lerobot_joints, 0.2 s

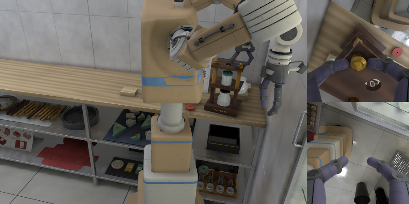R joints 148 54 -123 137 -78 33 -105, 265 -332 420, 0 0 -100, 3 -100 0, 33, tips 0 -25 146, 0 24 147. L joints 109 41 -117 103 -73 11 167, 392 311 288, 0 0 -100, -96 -28 0, 30, tips 0 24 130, 0 -23 131. Torso joints 646. Base. Camera -87 -1032 838, 1 87 -49, 100 -1 0
{"right_j1.pos": 148.4, "right_j2.pos": 54.2, "right_j3.pos": -122.8, "right_j4.pos": 137.2, "right_j5.pos": -78.3, "right_j6.pos": 33.4, "right_j7.pos": -104.9, "right_grip.pos": 26, "right_thumb_x.pos": 0.0, "right_thumb_y.pos": -25.1, "right_thumb_z.pos": 145.8, "right_index_x.pos": 0.0, "right_index_y.pos": 24.3, "right_index_z.pos": 146.7, "left_j1.pos": 109.4, "left_j2.pos": 40.6, "left_j3.pos": -117.1, "left_j4.pos": 103.0, "left_j5.pos": -72.7, "left_j6.pos": 10.8, "left_j7.pos": 166.7, "left_grip.pos": 24, "left_thumb_x.pos": 0.0, "left_thumb_y.pos": 23.7, "left_thumb_z.pos": 130.1, "left_index_x.pos": 0.0, "left_index_y.pos": -22.6, "left_index_z.pos": 130.8, "t1.pos": 645.8, "forward.pos": 0.0, "left.pos": 0.0, "turn_left.pos": 0.0}

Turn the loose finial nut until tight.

{"right_j1.pos": 148.4, "right_j2.pos": 54.2, "right_j3.pos": -122.8, "right_j4.pos": 137.2, "right_j5.pos": -78.3, "right_j6.pos": 33.4, "right_j7.pos": -104.9, "right_grip.pos": 26, "right_thumb_x.pos": 0.0, "right_thumb_y.pos": -25.8, "right_thumb_z.pos": 145.8, "right_index_x.pos": 0.0, "right_index_y.pos": 24.4, "right_index_z.pos": 146.6, "left_j1.pos": 109.2, "left_j2.pos": 40.5, "left_j3.pos": -117.1, "left_j4.pos": 102.7, "left_j5.pos": -72.6, "left_j6.pos": 10.8, "left_j7.pos": 166.1, "left_grip.pos": 19, "left_thumb_x.pos": 0.0, "left_thumb_y.pos": 17.7, "left_thumb_z.pos": 130.1, "left_index_x.pos": 0.0, "left_index_y.pos": -17.6, "left_index_z.pos": 130.8, "t1.pos": 645.8, "forward.pos": 0.2, "left.pos": 0.0, "turn_left.pos": 0.0}
